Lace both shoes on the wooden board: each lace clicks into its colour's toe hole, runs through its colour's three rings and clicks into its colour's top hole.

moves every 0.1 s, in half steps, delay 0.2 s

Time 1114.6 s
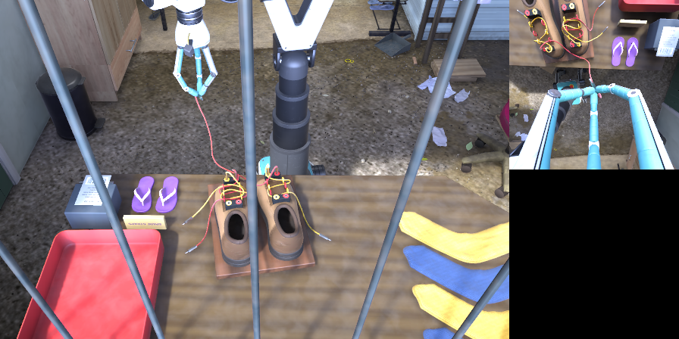C546 R464672495500600500414500550001t500495699i508505699m494503699e403581555

R585436490500466500500
R587436491500464500500
R587436491501462498500
R583440491501464498500
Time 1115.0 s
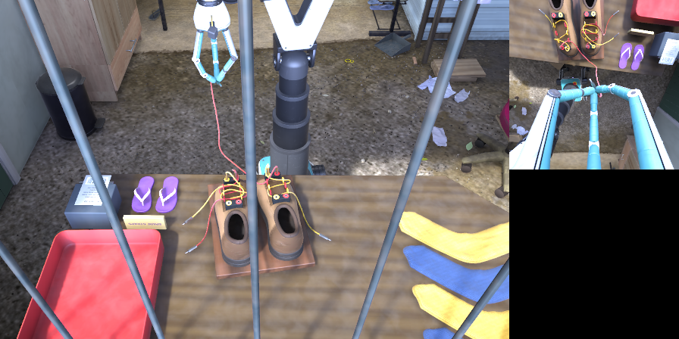C546 R477661494499600500407499536001t500495699i508505699m494503699e412570549

R569450494499472497500
R550464498499480497500
R530478501
R513488501500494500500
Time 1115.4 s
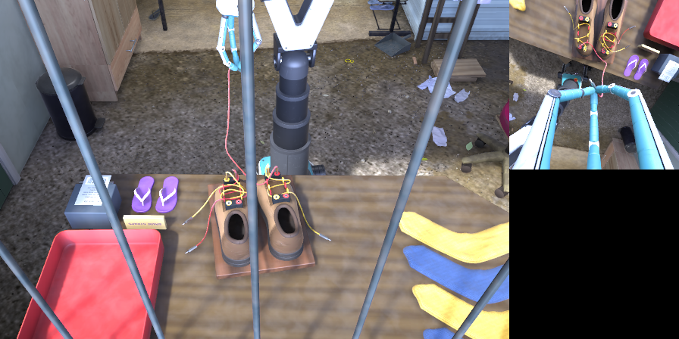C546 R490652492499600500402499518001t500495699i508505699m495503699e421564544

hold
hold
hold
hold
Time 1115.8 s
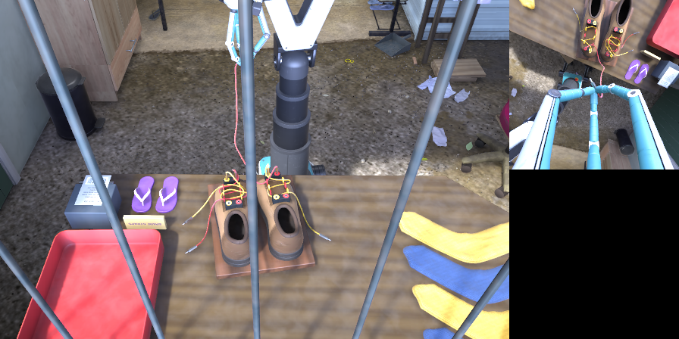C546 R492650492500600500401500514001t500495699i508505699m494503699e422563544

hold
hold
hold
hold
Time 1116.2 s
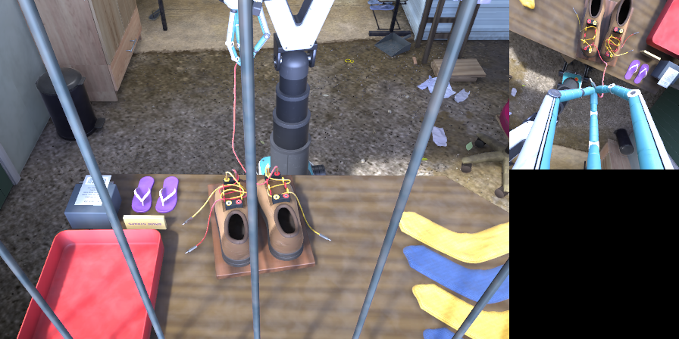C546 R492650492500600500401500514001t500495699i508505699m494503699e422563544

hold
hold
hold
R503498503
